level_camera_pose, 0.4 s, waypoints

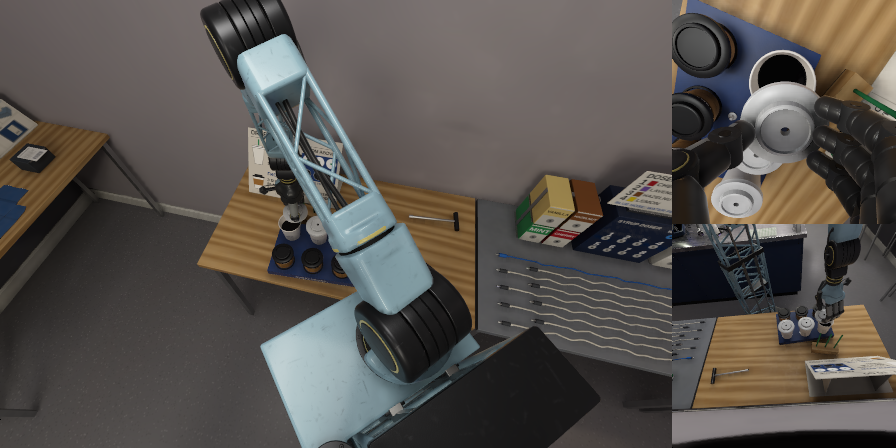R -155 958 679, 0 100 3, -16 -3 99, 55, tips 0 -40 176, 30 36 178, 0 38 179, -30 36 178. Base. Camera 1177, 0 84 54, 100 0 0
R461739420500600503484497599055t500500500i500500500m500500500r500500500 B500500500

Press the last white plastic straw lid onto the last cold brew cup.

R458748419499600504483496599051t500502500m500498500 B501500500
